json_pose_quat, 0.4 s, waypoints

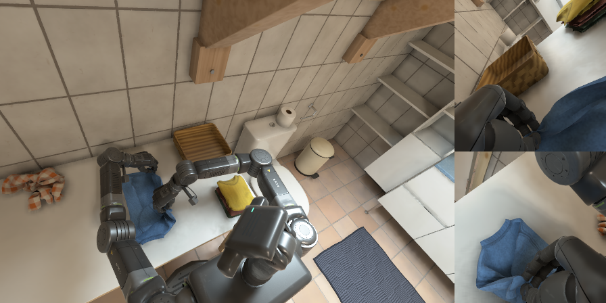R 396 77 80, 0 -13 -99, 0 99 -13, 0, tips 15 43 122, 21 58 125, 4 56 124, -12 52 122, -27 55 109. L 615 68 43, 0 -27 -96, -3 96 -27, 0, tips 16 -42 123, 21 -57 125, 4 -56 125, -12 -52 122, -27 -54 109. Base. Camera 30 235 994, 45 -47 -76, -48 -84 23
{"right": {"position": [0.396, 0.077, 0.080], "rotation": [0.001, 0.002, -0.998, 0.064], "gripper": 0.000, "thumb": [0.015, 0.043, 0.122], "index": [0.021, 0.058, 0.125], "middle": [0.004, 0.056, 0.124], "ring": [-0.012, 0.052, 0.122], "little": [-0.027, 0.055, 0.109]}, "left": {"position": [0.615, 0.068, 0.043], "rotation": [0.000, 0.014, -0.991, 0.135], "gripper": 0.000, "thumb": [0.016, -0.042, 0.123], "index": [0.021, -0.057, 0.125], "middle": [0.004, -0.056, 0.125], "ring": [-0.012, -0.052, 0.122], "little": [-0.027, -0.054, 0.109]}, "base": [0.000, 0.000, 0.000]}

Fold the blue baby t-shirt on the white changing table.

{"right": {"position": [0.400, 0.109, 0.075], "rotation": [-0.012, -0.056, -0.992, 0.110], "thumb": [0.016, 0.049, 0.120], "index": [0.021, 0.052, 0.123], "middle": [0.004, 0.055, 0.124]}, "left": {"position": [0.616, 0.078, 0.039], "rotation": [0.001, -0.003, -0.984, 0.176], "thumb": [0.016, -0.048, 0.120], "index": [0.020, -0.052, 0.123], "middle": [0.004, -0.055, 0.124], "little": [-0.027, -0.055, 0.109]}}
